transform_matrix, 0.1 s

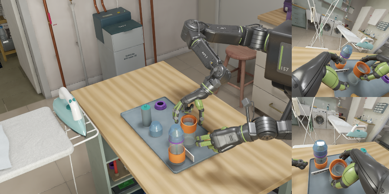R 577 -195 937, 39 17 -90, 58 -81 9, 78, tips 15 0 124, 24 93 125, 6 93 125, -10 40 66, -21 39 60. L 605 -84 938, -20 -81 -55, -97 25 -1, 72, tips 15 -4 124, 24 -90 125, 6 -90 125, -10 -40 66, -22 -39 59. Base. Camera 1434 517 1774, -56 -63 -54, -71 70 -8
right matrix: 0.715 0.581 0.390 0.577 0.562 -0.809 0.175 -0.195 0.417 0.094 -0.904 0.937; gripper: 0.078; thumb: 0.015 0.000 0.124; index: 0.024 0.093 0.125; middle: 0.006 0.093 0.125; ring: -0.010 0.040 0.066; little: -0.021 0.039 0.060
left matrix: -0.146 -0.969 -0.200 0.605 -0.531 0.247 -0.811 -0.084 0.835 -0.012 -0.550 0.938; gripper: 0.072; thumb: 0.015 -0.004 0.124; index: 0.024 -0.090 0.125; middle: 0.006 -0.090 0.125; ring: -0.010 -0.040 0.066; little: -0.022 -0.039 0.059
base: 0.000 0.000 0.000

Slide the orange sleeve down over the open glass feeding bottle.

right matrix: 0.716 0.581 0.387 0.577 0.563 -0.808 0.171 -0.196 0.413 0.095 -0.906 0.937; little: -0.021 0.040 0.060
left matrix: -0.144 -0.969 -0.201 0.605 -0.531 0.247 -0.810 -0.084 0.835 -0.010 -0.550 0.938; ring: -0.010 -0.041 0.066; little: -0.021 -0.039 0.059
